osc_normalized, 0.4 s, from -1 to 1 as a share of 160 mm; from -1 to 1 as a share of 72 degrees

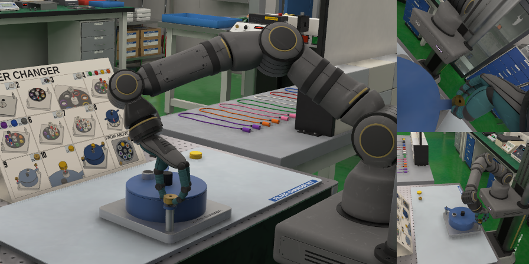R 335 296 103, 1 0 -100, -100 -7 -1, 21, tips 13 22 104, 20 54 105, 5 55 106. Base. Camera -423 1173 537, 60 -76 -26, -77 -63 4

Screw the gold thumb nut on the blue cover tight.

[-0.001, -0.003, 0.000, 0.005, -0.004, -0.509, 0.90, 0.003, 0.058, -0.019, -0.001, -0.027, -0.007, -0.001, -0.025, -0.014, 0.000, 0.000, 0.000]
